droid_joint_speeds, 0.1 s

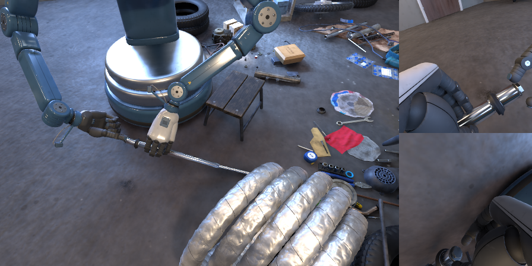R joints -2 37 -30 87 83 -67 137, 457 -175 165, 31 90 -31, -67 -2 -74, 18, tips 22 39 177, 22 94 178, 9 61 105, -14 57 94, -30 56 85. L joints 31 29 -91 90 -11 -32 95, 505 -57 134, -6 -37 -93, -94 32 -7, 23, tips 21 -44 177, 29 -89 178, 5 -88 178, -18 -88 173, -40 -87 155. Torso joints 23. Camera 1190 78 1002, -64 8 -77, 15 99 -3

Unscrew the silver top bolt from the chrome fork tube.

[0.43, -0.33, 0.03, -1.11, 0.97, -1.07, 0.72, 0.87, 0.000, 0.000, 0.000, 0.000, 0.000, 0.000, 0.000, 0.000, 0.000, 0.000, 0.000, 0.000, 0.000, 0.000, 0.000, 0.00, 0.00, 0.00, 0.00, 0.00, 0.00, 0.00, 0.94, 0.000, 0.000, 0.000, 0.000, 0.000, 0.000, 0.000, 0.000, 0.000, 0.000, 0.000, 0.000, 0.000, 0.000, 0.000, 0.000]
